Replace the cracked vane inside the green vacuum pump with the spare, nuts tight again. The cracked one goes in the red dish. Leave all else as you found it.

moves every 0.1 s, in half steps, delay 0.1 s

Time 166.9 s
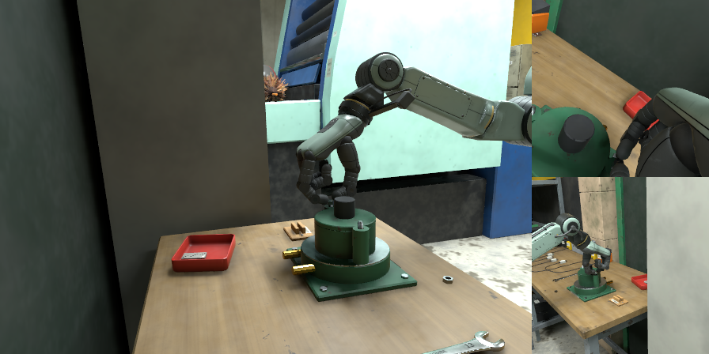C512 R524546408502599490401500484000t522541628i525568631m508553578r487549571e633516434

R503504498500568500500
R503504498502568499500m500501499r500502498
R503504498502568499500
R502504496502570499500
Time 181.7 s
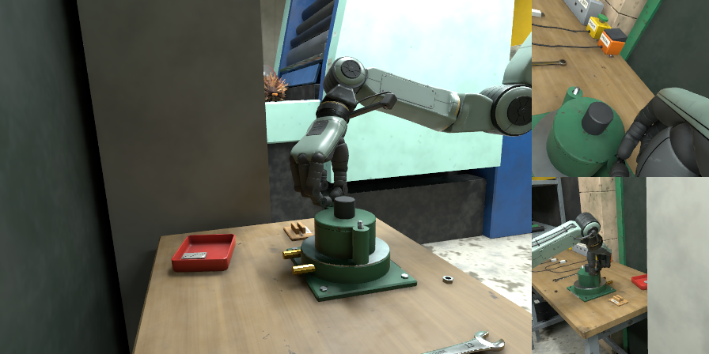C512 R524546408507599491421500439000t523541628i524568630m508553582r487549573e626512437

R504502502501568502500
R503502501500566500500m500500497r500501497
R503502501500568500500
R503502501500568500500m500501497r500501497
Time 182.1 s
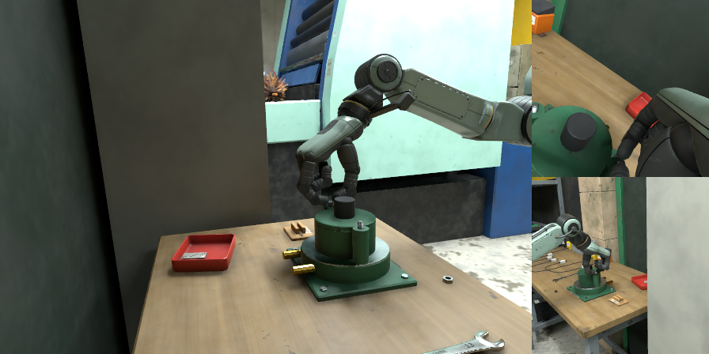C512 R524546408502599489401500487000t522541628i524568631m508553578r487550570e635517433

R503502501502566499500
R503502501502568499500
R503502501502570499500
R504502499502570499500
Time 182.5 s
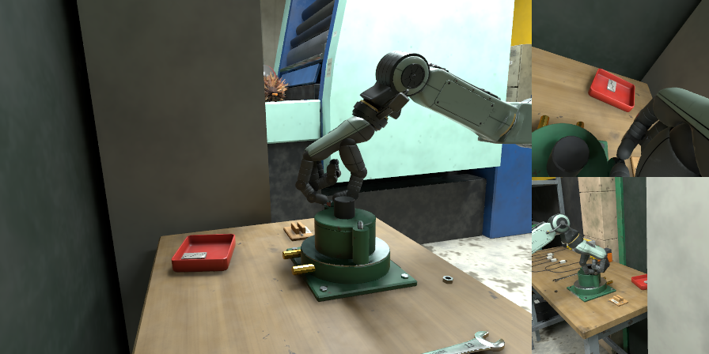C512 R525546408496599490408500539001t522541628i524568631m508554576r487551567e635516427

R503502498500570500500
R503502498500572500500
Rt500503499i501496498
R499502498502480499500t500501500i500499500
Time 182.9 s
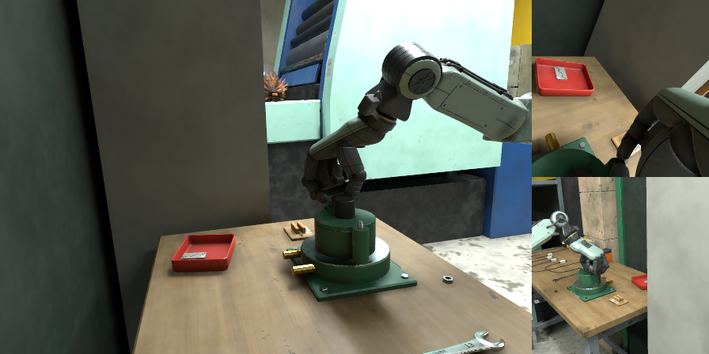C512 R525546408491599493440500580001t522541628i524568631m508554576r487551567e629512421

R497502499502436499500t500499500i500501500
R498502501500426500500
R498502501498428501500t500498500i500502500
R497502499498428501500t500498500
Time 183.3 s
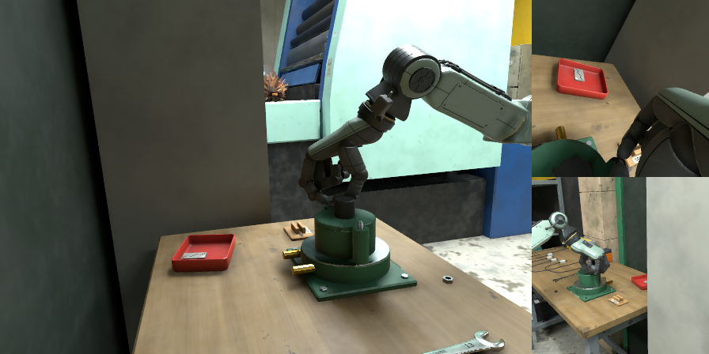C512 R525547408495600491412500548002t522540628i524569631m508554576r487551567e635516428

R497500499498428501500t500495500i499504500
R497498499498430501500i499504500
R497498499498432501500t500498500m500500501r500500501
R497498499498432501500t500501501i500502500m500499507r500498506
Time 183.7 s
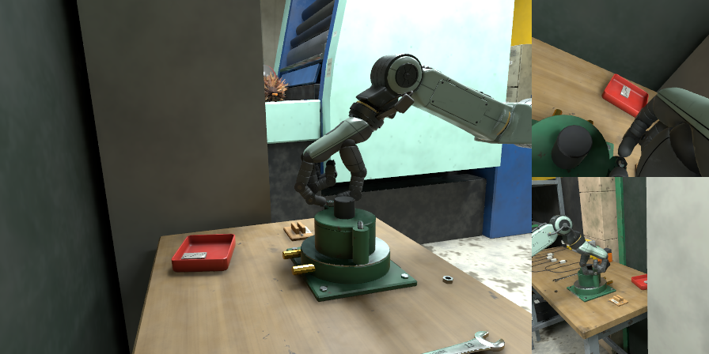C512 R525547408500600490400500503008t522536628i524573631m508554576r487551567e635517432

R497498499498432501500r500499506
R496498498498430501500m500500507r500499507
R497498499498428501500t500501500m500500507r500499507
R497496499498428501500t500500499i500499500m500500507r500499506
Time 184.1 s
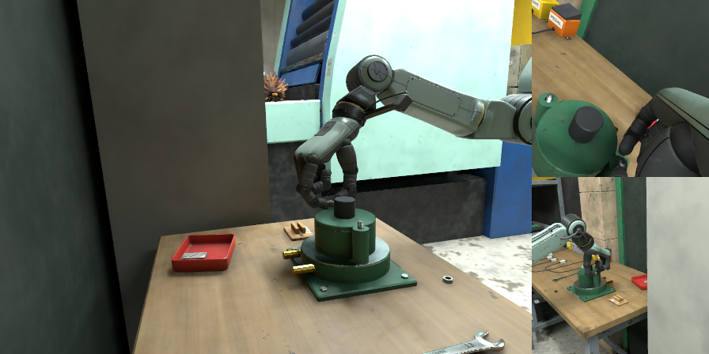C512 R524547407505600492412501453008t522537629i524575631m508553583r487550574e628514436

R498496497497426499500t500503500i500496500
R498498497499424498500t500504500i500495500
R499498498498430501500i501495500
R498496501498458501500t500499500i501495500
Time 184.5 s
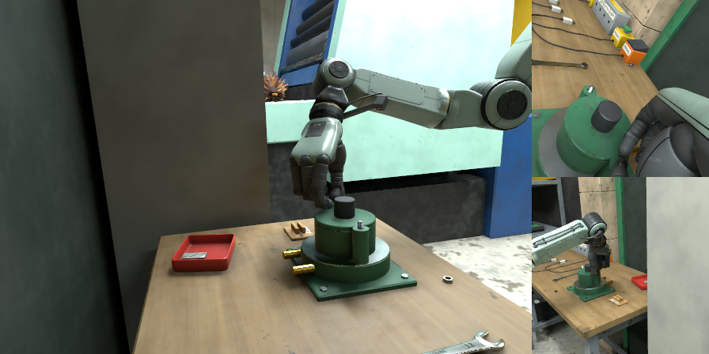C512 R524547407509599496451501413004t522539629i524572631m508553589r487548580e614505439

Ri501495500
Rt500500499i500499499
Rt500504498i500497497m500500499r500500499
R500500500t501507497i501495496m500499496r500500496
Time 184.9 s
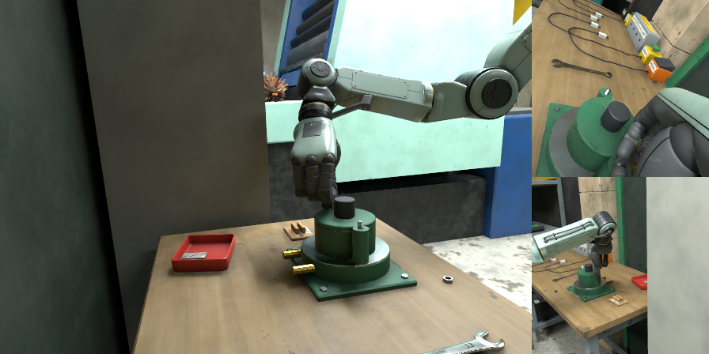C512 R524547407510599497468500405002t522539629i525568631m508553589r487549580e609501440

R498500501500520500500t501507497i501493496
R499500503500552500500m500500496r500500496
R502502503500572500500t500507498i501493497m500500496r500500497
R502502503500576500500m500500496r500500497
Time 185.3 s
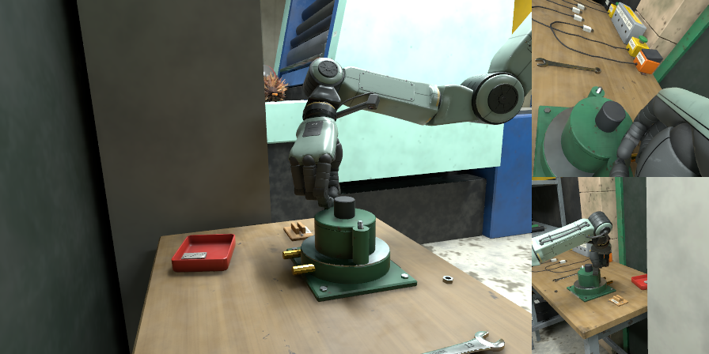C512 R524547407509599495445500417000t523541628i524568630m508552585r487549575e618508439

R502502503500574500500m500500496r500500497
R501502502500572500500m500500496r500501497
R501502502501570502500
R503502501501568502500m500500496r500501497
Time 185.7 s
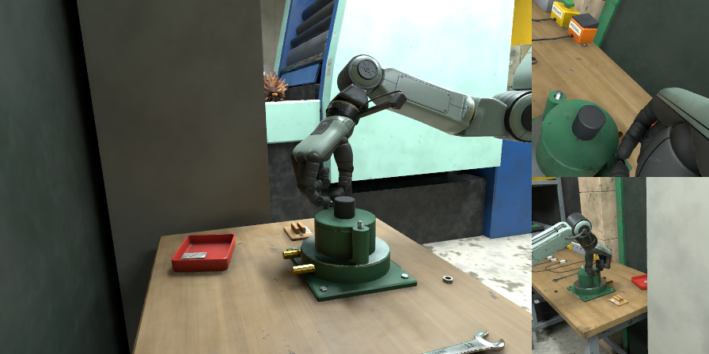C512 R524546408505599490409501459000t522541628i524568631m508552580r487549571e630515436

R503502501500566500500
R503504501500566500500
R503504501501566502500m500502499r500501498
R503504501501568502500
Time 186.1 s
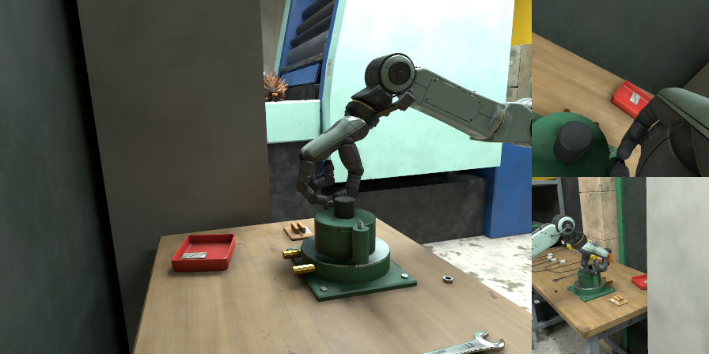C512 R524546408500599489400500503000t522541628i524568631m508552576r487550569e635517432

R503504501502568499500
R502504499501568497500
R502504499502572499500
R503504498502574499500
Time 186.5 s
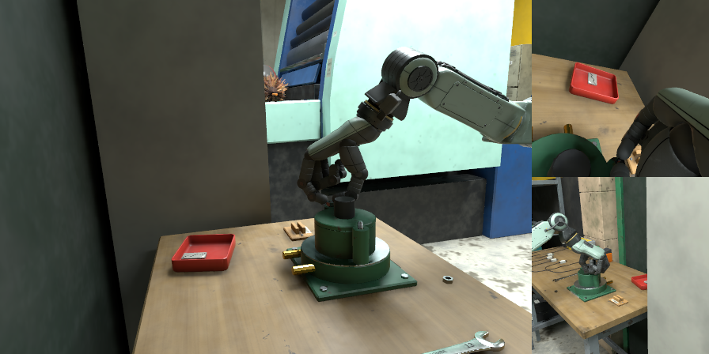C512 R525546408494599491415500553001t522541628i524568631m508554576r487551567e634516426

R502502499502554499500t500504498i501495497r500501500
R500502500502498499500t500501500i500499500r500501500
R498504501499446498500t500499500i500501500r500499500
R498502501499428498500r500499500
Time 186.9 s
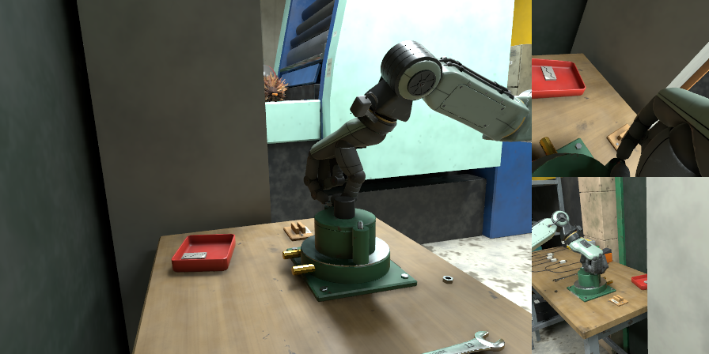C512 R525546408492599494436499577001t522541628i524568631m508554576r487552567e630513422

R498502501500428500500t500498500i500502500
R497502499500428500500
R497502499500430500500t500496500i499504500
R497500499498430501500t500496500i499505500
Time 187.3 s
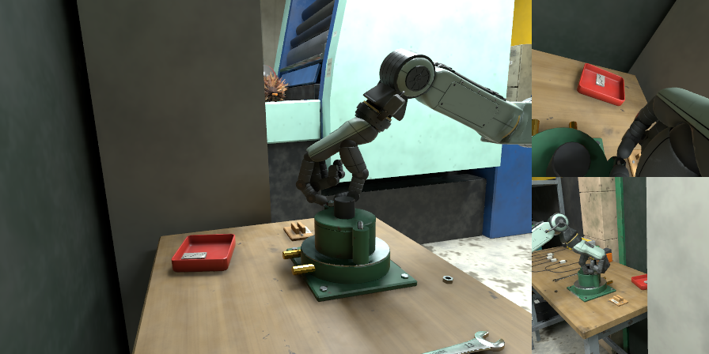C512 R524547408498600491404500526004t522539628i524570631m508554576r487551567e636517430

R497500499498430501500t500497500m500500501r500500501
R497498499498432501500t500499500m500499506r500499506
R497498499498432501500t500502500m500498509
R496498498498432501500m500498509r500499507
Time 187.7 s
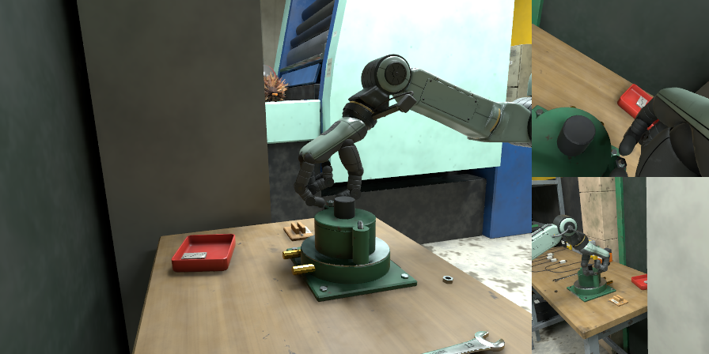C512 R524547408502600491402500481010t522536628i524575631m508554578r487550569e633516434

R498498497497430499500m499500507r500499507
R499498498497428499500m499500505
R499498498500426500500t500501500i500496499r500499504
R499498498500424500500t500503500i501494499m500500502r500500502
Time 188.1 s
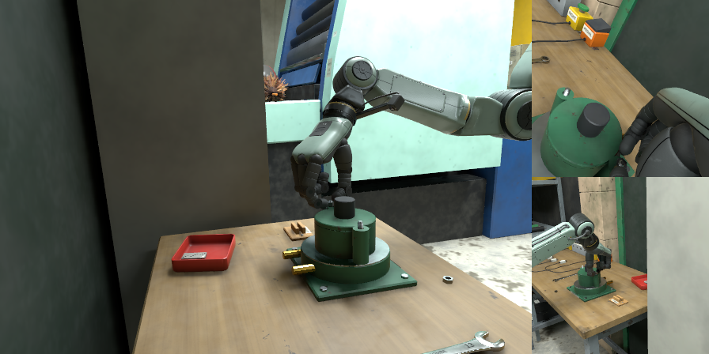C512 R524547407507599493430500429007t522538628i523575631m508552588r487548579e620509439

R498498497497424499500t500503500
R499498498497448499500t500503500i501495500
R498496501500480500500t500498500i500495500
R500498500500496500500i500495500
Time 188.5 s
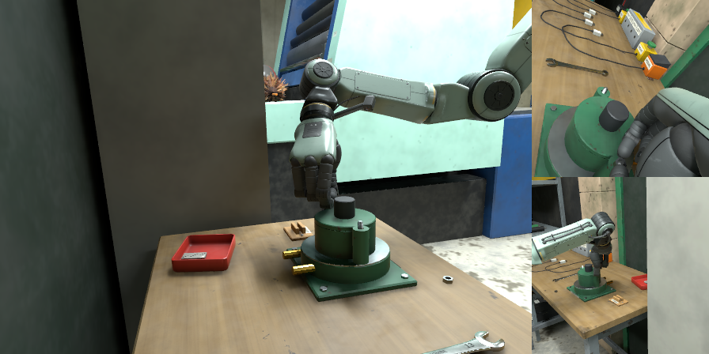C512 R524547407510599496467500406002t522540628i525569630m508552590r487548580e609501440

Rt500501500i500499499r500500499
Rt501505498i501497497m500500497r500500497
R499500503500510500500t501508497i501495496m500500496r500500496
R499500503500540500500
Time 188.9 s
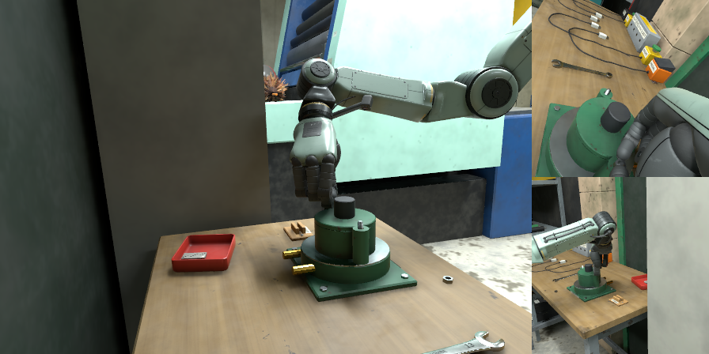C512 R524547407510599497467500405001t522540628i525568630m508552588r487549578e610501440

R501500502500568500500t500507498i501493497m500500496r500500496
R504502502500576500500m500500496
R504502502500574500500m500500496r500500497
R503502501500572500500i502492496m500500496r500501497
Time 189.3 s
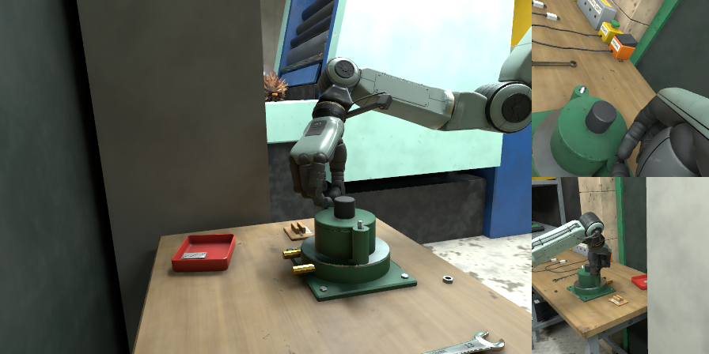C512 R524546408507599492427500432000t522542628i524568631m508552583r487549574e624511438

R503504501500570500500
R503504501500568500500m500500496r500501497
R503504501501566502500
R503504498501566502500m500501497r500501497
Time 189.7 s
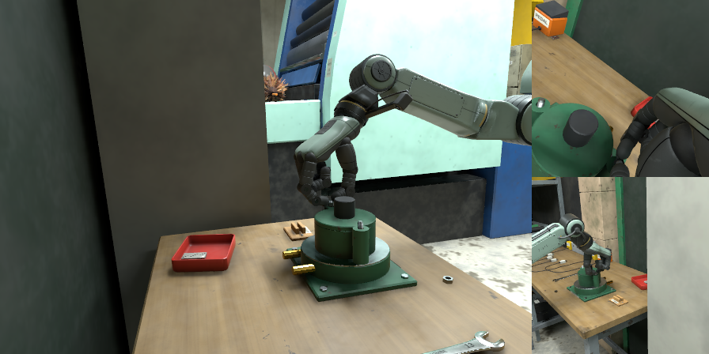C512 R524546408502599489402500479000t522541628i525568631m508553579r487550570e634516434

R503502498500568500500
R503504498502568499500
R503504498502568499500t501506497m500501499r499501499
R503504498500568500500
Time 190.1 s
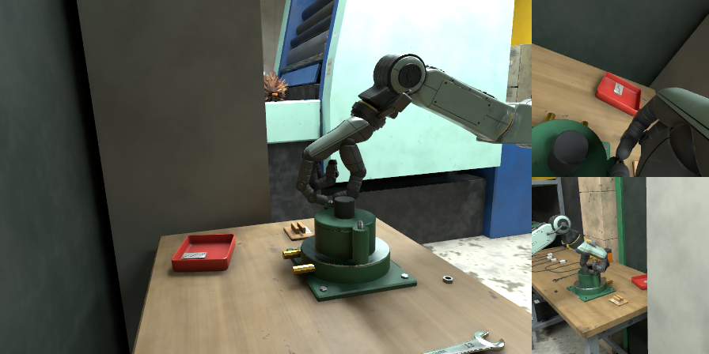C512 R525546408497599490405500530000t522541628i525568631m508554576r487551568e636517429

R502504496502570499500
R502502496502574499500
R502502496502570499500t501505498i501493497
R501502497502522499500t500502499i500497498
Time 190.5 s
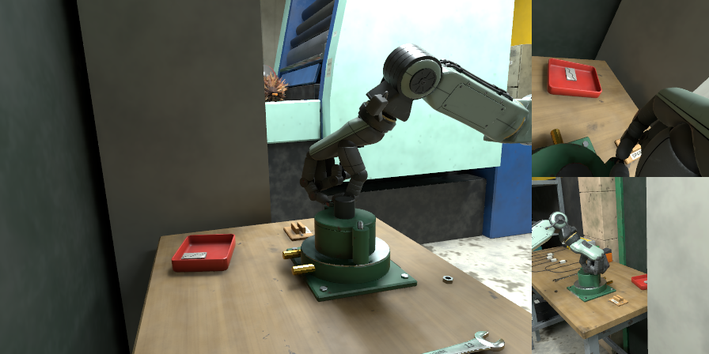C512 R525547408491599493434500575001t522541628i525568631m508554576r486551567e629513421

R496502498502462499500t500499500i500501500
R497504499499434498500
R498502501499428498500i500502500
R498502501500428500500t500499500
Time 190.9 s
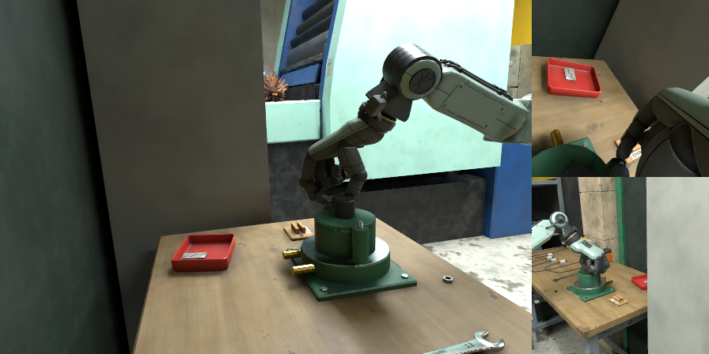C512 R525547408494599491417500556002t522540628i525569631m508554576r486551567e634516427

R499502498500430500500t500497500i500503500
R499500498500430500500t500494500i500504500
R497502499498430501500t500496500i499504500m500500501r500499501
R497502499498432501500t500499500i499504500m500499506r500498506
